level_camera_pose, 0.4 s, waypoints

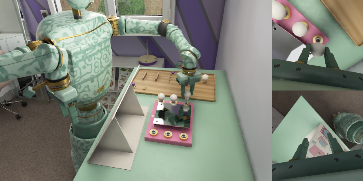R -250 418 515, 0 100 0, -72 0 69, 53. L 228 595 873, -1 100 -2, 97 1 24, 38. Base. Camera 700, -4 54 84, 100 7 0
R437605379500600500428500569053 L557649468499600498597501524038 B500500500

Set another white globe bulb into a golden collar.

L557654469500600498597501524028
